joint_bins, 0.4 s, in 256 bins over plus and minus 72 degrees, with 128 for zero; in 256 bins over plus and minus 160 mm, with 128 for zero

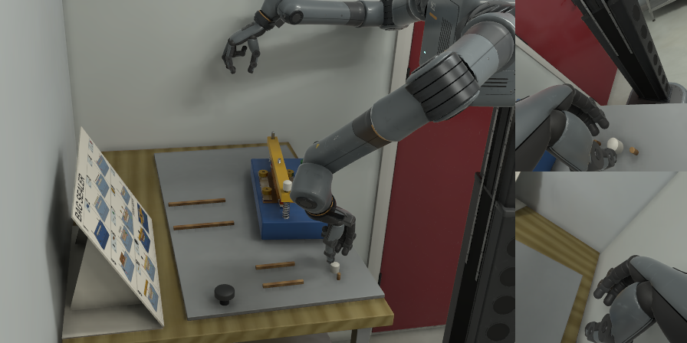R joints 4 69 -7 115 52 -64 30, 559 -401 282, 0 0 -100, 100 -1 0, 34, tips 16 22 124, 26 72 125, 6 72 125, -13 40 67. L joints 63 71 -102 110 120 -47 -104, 353 228 61, 1 0 -100, 63 78 1, 29, tips 17 -24 124, 26 -69 125, 6 -69 125, -13 -40 67. Torso joints 851. Base. Camera 591 1430 840, -4 -90 -44, -100 3 3

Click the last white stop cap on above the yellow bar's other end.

128 128 128 128 128 128 128 91 128 128 128 128 128 128 128 128 128 128 128 128 126 125 128 125 127 129 128 77 128 128 128 128 128 128 128 128 128 128 128 128 128 128 128 128
